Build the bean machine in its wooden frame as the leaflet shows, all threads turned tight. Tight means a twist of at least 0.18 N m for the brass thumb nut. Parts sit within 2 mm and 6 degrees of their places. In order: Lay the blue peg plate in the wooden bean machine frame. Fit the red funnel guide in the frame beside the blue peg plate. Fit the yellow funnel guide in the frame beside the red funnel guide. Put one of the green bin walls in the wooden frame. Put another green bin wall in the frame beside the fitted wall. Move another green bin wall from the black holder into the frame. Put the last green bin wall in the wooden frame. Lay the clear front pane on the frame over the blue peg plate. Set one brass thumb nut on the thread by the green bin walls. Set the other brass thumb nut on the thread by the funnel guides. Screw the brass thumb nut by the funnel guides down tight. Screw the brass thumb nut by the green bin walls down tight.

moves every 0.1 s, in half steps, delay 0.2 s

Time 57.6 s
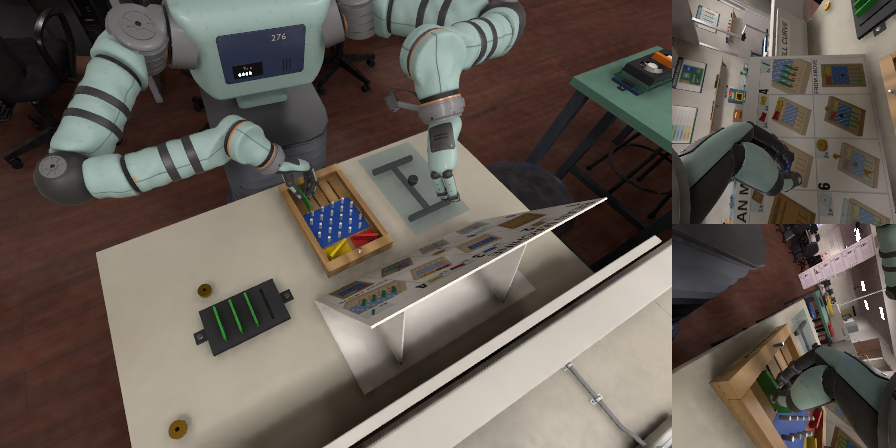C556 R488654375518594471587498550000t513534605i518546605m504546605e393611348 L552606342547588494514500599013t512474605i518448605m504448605e582579424

R499500503511500504500
R500502500511500506500
R500502500511500506500
R500500500
R500500500
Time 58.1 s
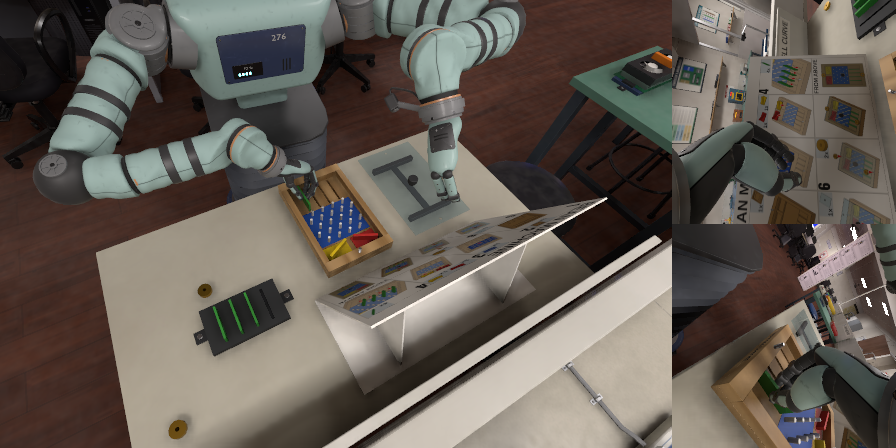C556 R488655375514597480587498549000t513534605i518546605m504546605e394610347 L552606342547588494514500599013t512474605i518448605m504448605e582579424

R501500502
hold
hold
Rt502509497i499495498m500496498
Rt501503499i500498499m500499499
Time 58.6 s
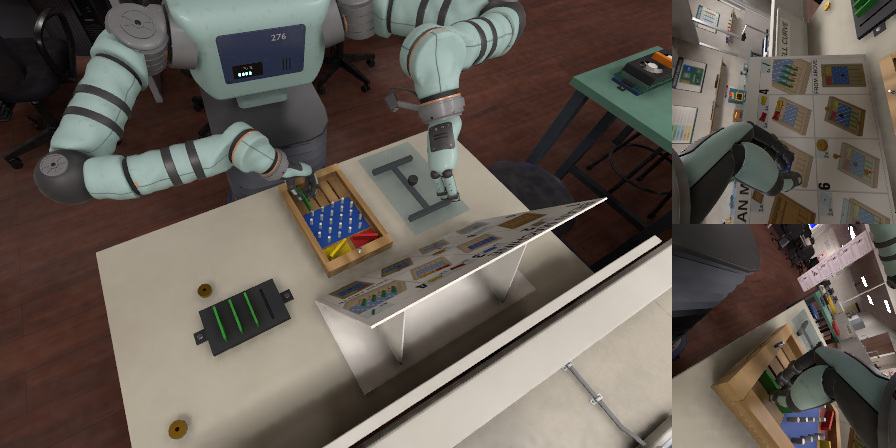C556 R488655375513597481587498549000t513534605i518546605m504546605e394610347 L552606342547588494514500599013t512474605i518448605m504448605e582579424

Rt500499500i500501500m500501500
Rt500499500i500501500m500502500
Rt500498500i500502500m500502500
Rt500498500i500503500m500503500
Rt500495500i500505500m500504500
Ri500504500
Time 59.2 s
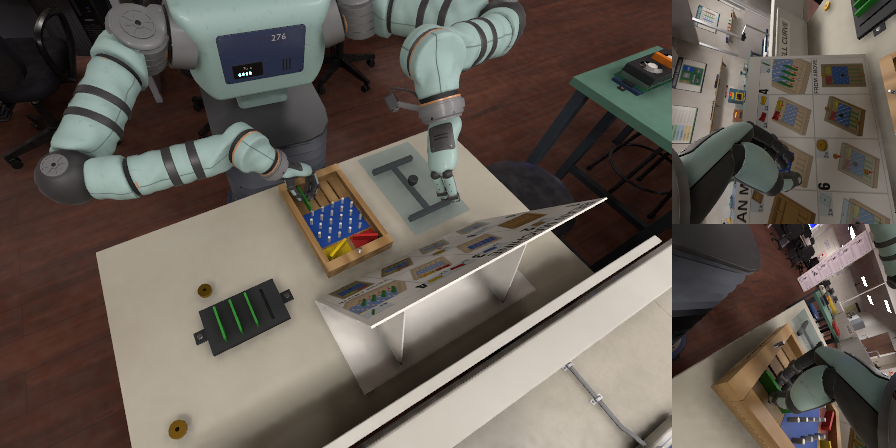C556 R488655375513597481587498549004t513531605i518548605m504548605e394610347 L552606342547588494514500599013t512474605i518448605m504448605e582579424

hold
hold
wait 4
R499496503
R499494503
R498492501
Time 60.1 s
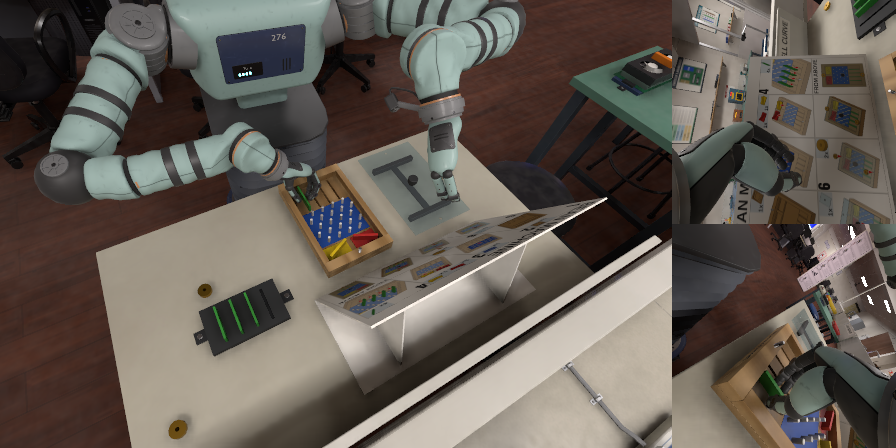C556 R488655375513597481587498549012t513527605i518552605m504552605e394610347 L552606342547588494514500599013t512474605i518448605m504448605e582579424

R498488501
R499484503
R499474503
R498462496
R491450475501500502500
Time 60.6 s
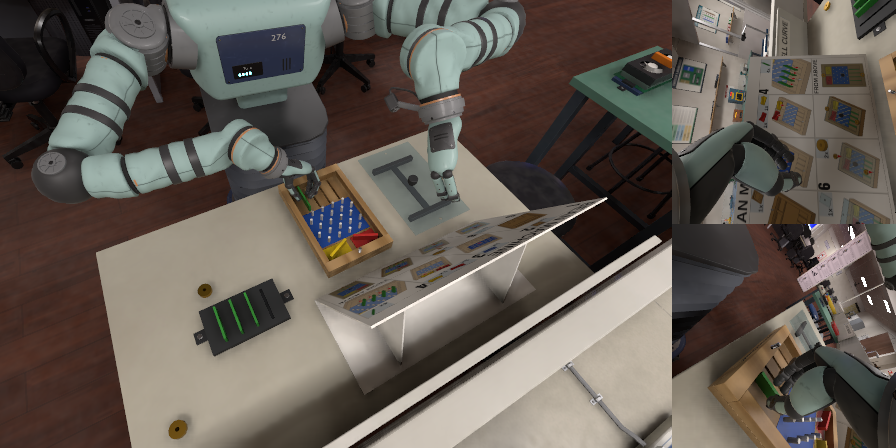C556 R488653375513597481587498549012t513527605i518552605m504552605e394608347 L552606342547588494514500599013t512474605i518448605m504448605e582579424

R480446450
R472458425501502502500
R467474410
R466484401
R465490400499500503500
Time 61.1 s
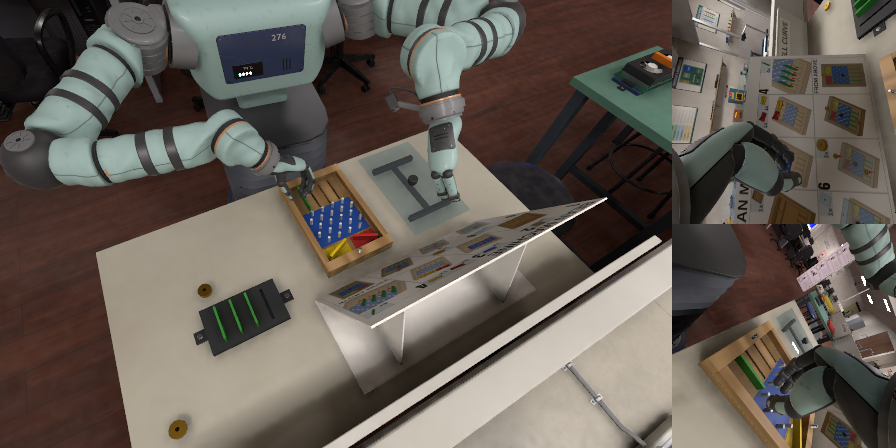C556 R484641361512598482587499549012t513527605i518552605m504552605e386597347 L552606342547588494514500599013t512474605i518448605m504448605e582579424

R464494402
R464496402498502501500
R466502401
R466508401
R465514404
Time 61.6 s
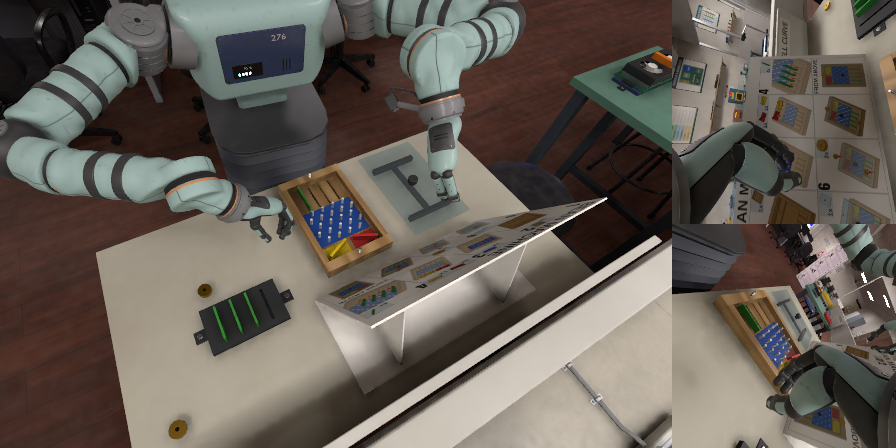C556 R474640330511598482588499548012t513527605i518552605m504552605e381597349 L552606342547588494514500599013t512474605i518448605m504448605e582579424

R467518410499502503500
R476522434
R489526464
R495522485
R498518496
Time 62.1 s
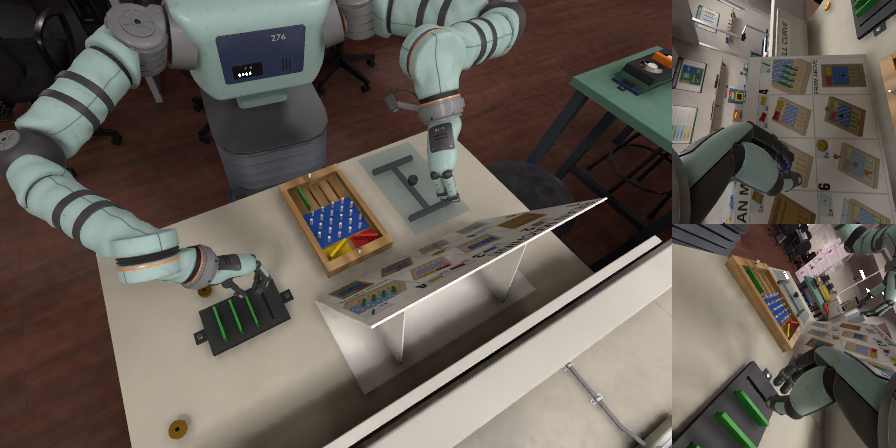C556 R467645309510598482588499548012t513527605i518552605m504552605e386602348 L552606342547588494514500599013t512474605i518448605m504448605e582579424

R499526503
R500536504
R502528504
R499516503
R499504503
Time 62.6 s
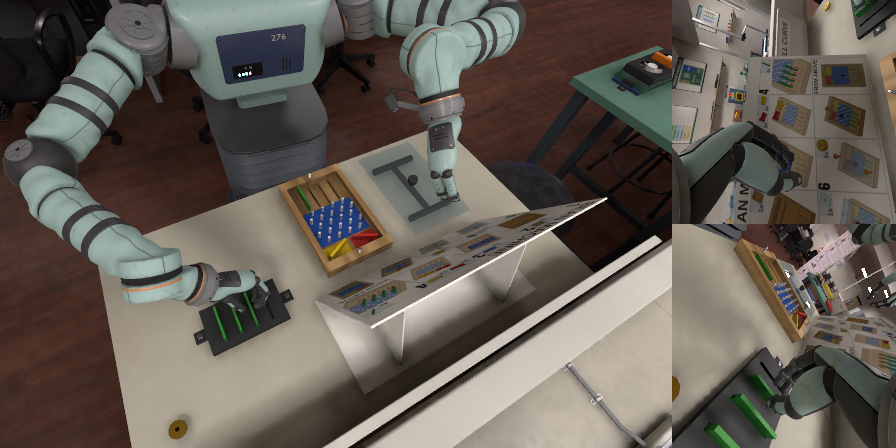C556 R467654308510598482588500548012t513527605i518552605m504552605e386606348 L552606342547588494514500599013t512474605i518448605m504448605e582579424

R499500503
hold
hold
R501496502
hold
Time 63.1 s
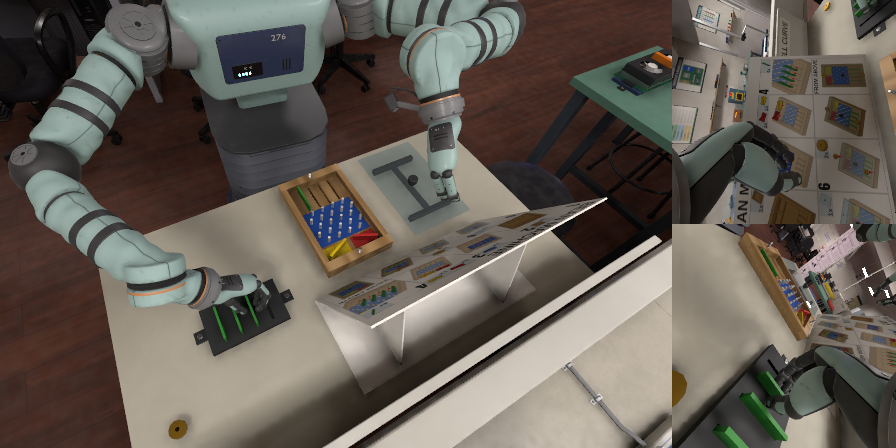C556 R467656308510598482588500548012t513527605i518552605m504552605e386607348 L552606342547588494514500599013t512474605i518448605m504448605e582579424

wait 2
Rt500507500i499496500m499495500
hold
Rt500507500i500495500m500495500
Rt500506500i500495500m500494500
R499496503t500501499i500495500m500498499
R499492503t500504499i500497500
R499488503t501509497i500497498m500498498
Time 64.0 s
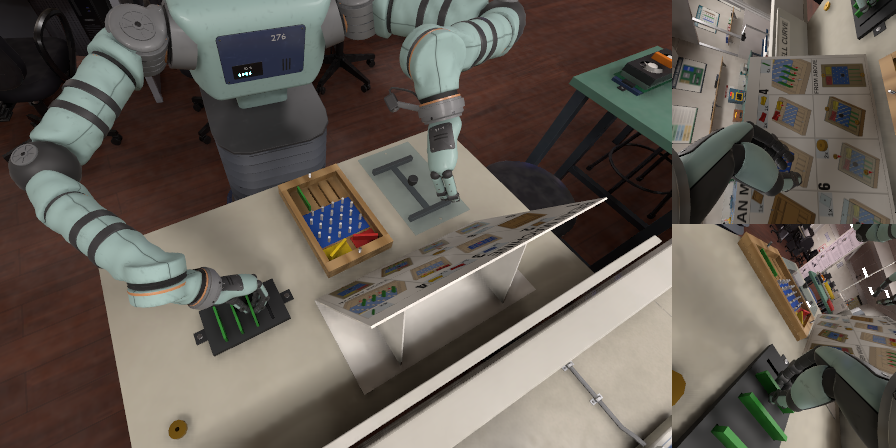C556 R467655308510598481588500548001t512532606i518546606m503546606e386607348 L552606342547588494514500599013t512474605i518448605m504448605e582579424

R499482503t501513496i500496498m501497499
R499474503t501515495i499494497m501496499
R501466502t501513495i499493497m501495498
R505454511
R510438528e494466496
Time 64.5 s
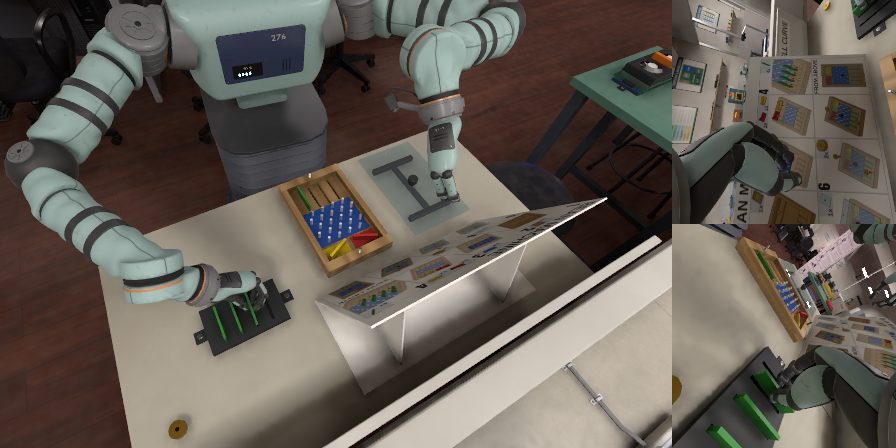C556 R467650308510598481588500547000t513535605i518547605m504547606e386604348 L552606342547588494514500599013t512474605i518448605m504448605e582579424

R519442553499498498500e488466498
R530462579497498497500
R536476593497498497500
R538484597497498499500
R539488599497498499500
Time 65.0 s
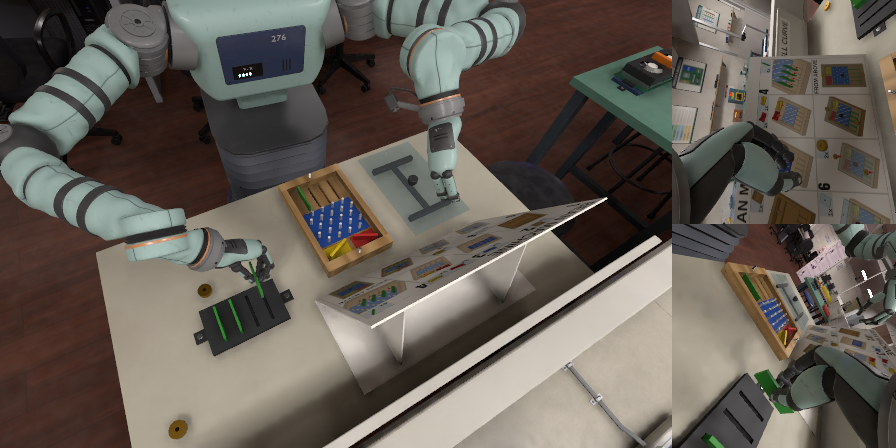C556 R472639322511597479588500548000t513535605i518547605m504546606e382597348 L552606342547588494514500599013t512474605i518448605m504448605e582579424

R539492599498498496500
R540496598498498494500
R539502599
R538504597498498496500
R538508597498498494500
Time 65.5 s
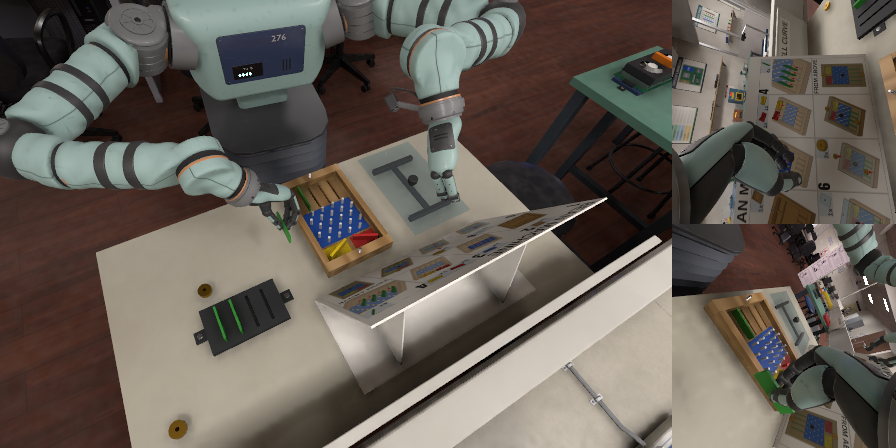C556 R483638351514596476587500549000t513535605i518547605m504546606e386596347 L552606342547588494514500599013t512474605i518448605m504448605e582579424

R537514595498498494500
R536522593498498496500
R527526573500498496500
R514530542
R504528518500500500500
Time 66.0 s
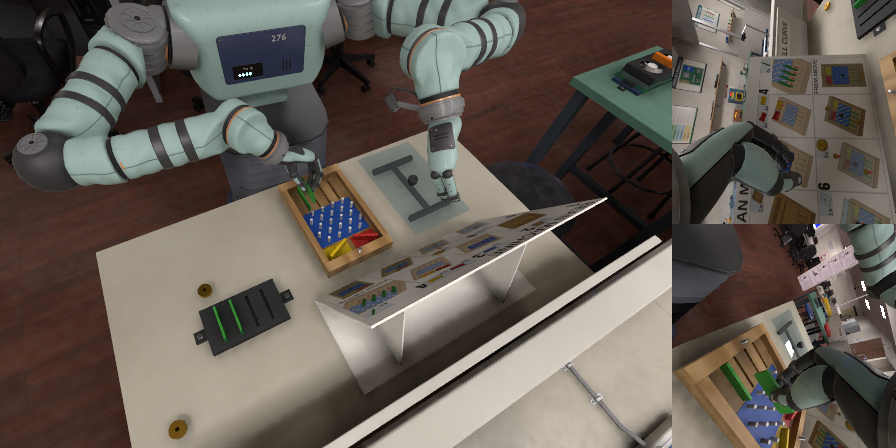C556 R493643376518595475586497551000t513535605i518547605m504546606e399602345 L552606342547588494514500599013t512474605i518448605m504448605e582579424

R499518507
R498510501
hold
hold
hold
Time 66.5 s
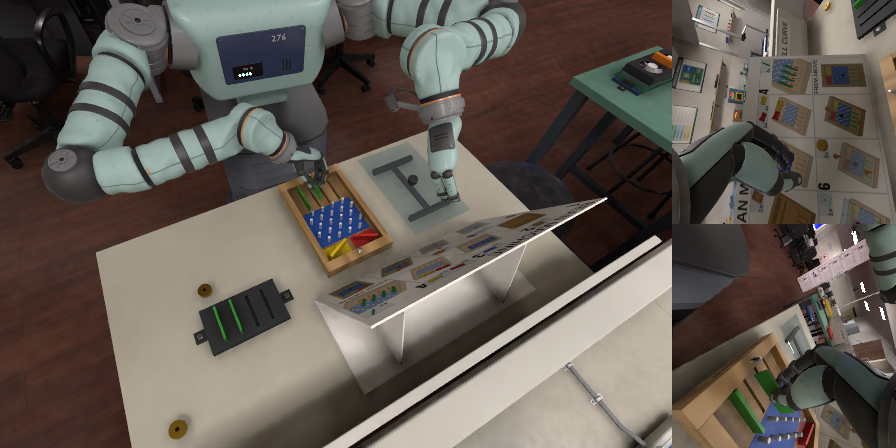C556 R494648378518595475586497551000t513535605i518547605m504546606e401606345 L552606342547588494514500599013t512474605i518448605m504448605e582579424

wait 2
R499506503498498501500
R499516503496498502500
R501516502496498500500
R500514504
R500510504
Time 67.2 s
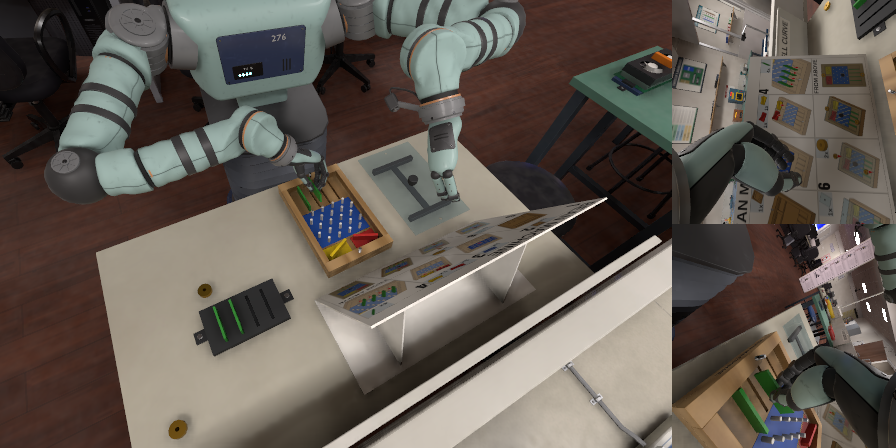C556 R494651378518595473586499552000t513535605i518547605m504546606e401608346 L552606342547588494514500599013t512474605i518448605m504448605e582579424

R499504503
R498502501
hold
R496500502
R496500500
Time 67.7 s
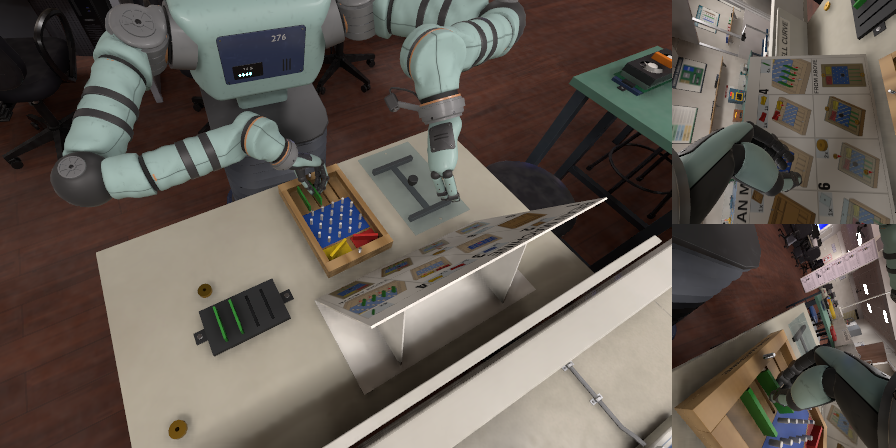C556 R494653378518594473585499552000t513535605i518547605m504546606e401610346 L552606342547588494514500599013t512474605i518448605m504448605e582579424

R496498500
R494498501
R497498503
R501500506503500503500
R500500504507500506500
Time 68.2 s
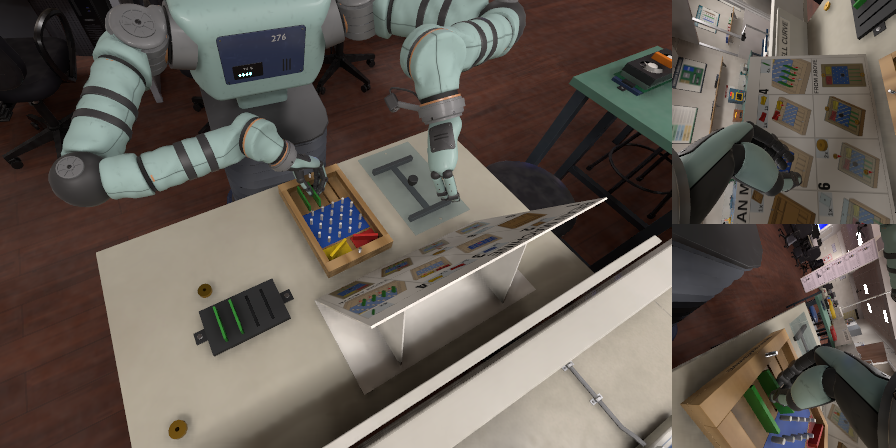C556 R493654378518594473585499552000t513535605i518547605m504546606e400610346 L552606342547588494514500599013t512474605i518448605m504448605e582579424

R499500503511500504500
R500502500511500506500
R499502498511500506500
R500502500
R500502500t502511496m500494497
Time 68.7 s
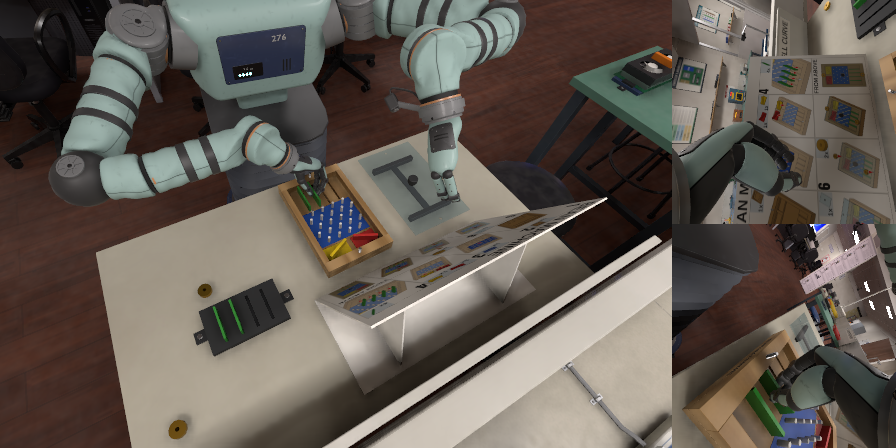C556 R493655378513597482585499552000t513535605i518547605m504546606e401609346 L552606342547588494514500599013t512474605i518448605m504448605e582579424

R500500500
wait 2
Rt500506498i500496499m500497499
Rt500501500i500501500m500500501
Rt500499500m500501500
Rt500499500i500502500m500502500
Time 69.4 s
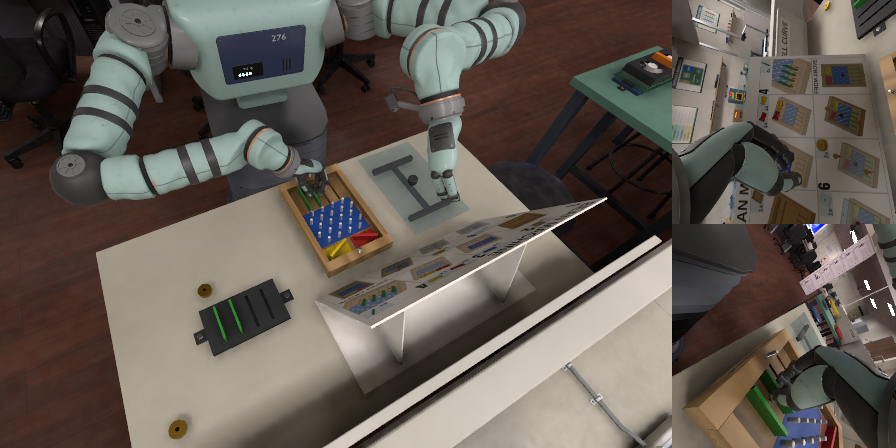C556 R494655378513598482585498552002t513533605i518548605m504547606e401609346 L552606342547588494514500599013t512474605i518448605m504448605e582579424

Rt500498500i500502500m500502499
R498498501t500497500i500503500m500503500
Rt500494500i500504500m500505500
Ri500502500m500503500
hold
hold
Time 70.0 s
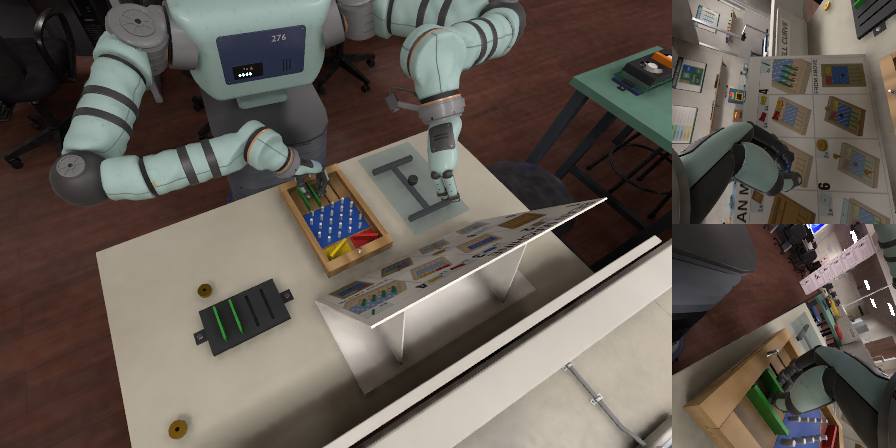C556 R494656378513598482585498552012t513527605i518552605m504552606e401609346 L552606342547588494514500599013t512474605i518448605m504448605e582579424

Rt500500499
hold
hold
R499496503
hold
R498494501
